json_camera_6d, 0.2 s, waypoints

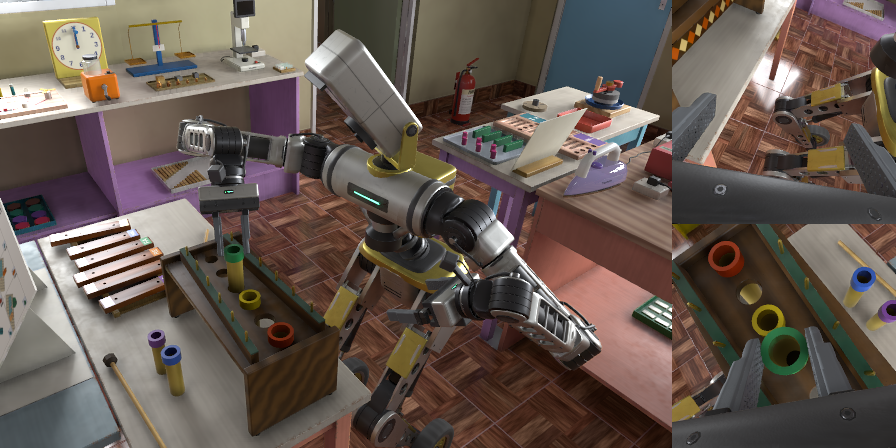R -196 48 1020, 10 99 -9, -98 8 -20, 37. L 147 142 1006, -62 11 77, 69 -39 61, 110. Base. Camera 1599, 4 -84 -53
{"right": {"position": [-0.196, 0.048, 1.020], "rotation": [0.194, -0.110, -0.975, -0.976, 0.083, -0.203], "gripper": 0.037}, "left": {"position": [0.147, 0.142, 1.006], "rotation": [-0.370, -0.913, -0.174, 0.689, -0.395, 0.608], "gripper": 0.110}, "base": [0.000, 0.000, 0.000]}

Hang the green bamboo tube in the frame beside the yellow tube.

{"right": {"position": [-0.197, 0.074, 1.036], "rotation": [0.193, -0.111, -0.975, -0.976, 0.084, -0.203], "gripper": 0.000}, "left": {"position": [0.147, 0.142, 1.006], "rotation": [-0.370, -0.913, -0.174, 0.689, -0.395, 0.608], "gripper": 0.110}, "base": [0.000, 0.000, 0.000]}
